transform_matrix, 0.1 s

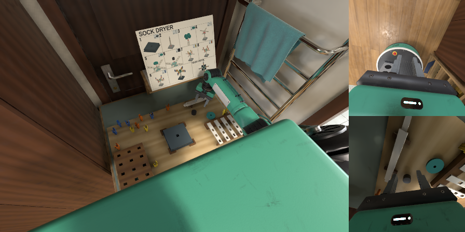R 600 -419 879, 0 17 -99, -82 -57 -9, 54. L 5 401 704, 0 0 -100, 100 3 0, 30. Base. Head -23 57. Camera 116 -29 1636, 50 -22 -84, -40 -92 0
right matrix: 0.574 -0.819 -0.004 0.600 -0.807 -0.566 0.168 -0.419 -0.140 -0.094 -0.986 0.879; gripper: 0.054
left matrix: -0.028 1.000 -0.002 0.005 1.000 0.028 -0.002 0.401 -0.002 -0.002 -1.000 0.704; gripper: 0.030
base: 0.000 0.000 0.000
head: -0.407 0.990

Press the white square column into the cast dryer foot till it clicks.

right matrix: 0.271 -0.963 -0.005 0.613 -0.927 -0.262 0.267 -0.452 -0.258 -0.068 -0.964 0.888
